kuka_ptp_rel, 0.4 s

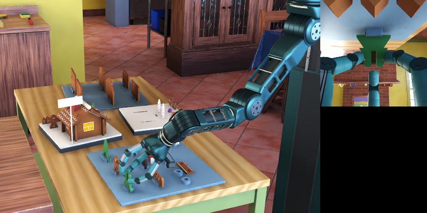R joints 5 44 54 -41 -80 -28, 739 -156 67, 76 -26 -59, 57 72 40, 33, tips 0 -26 153, 23 13 153, -19 11 151. Torso joints 602. Base. Camera 1558 825 783, -65 -67 -36, -72 69 2

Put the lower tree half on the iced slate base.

PTP_REL {A1 0.80, A2 -2.26, A3 10.66, A4 0.80, A5 -6.16, A6 -5.69}
GRIP(14.4)
SET_middle({middle_x 1.7, middle_y -0.5, middle_z -0.6})
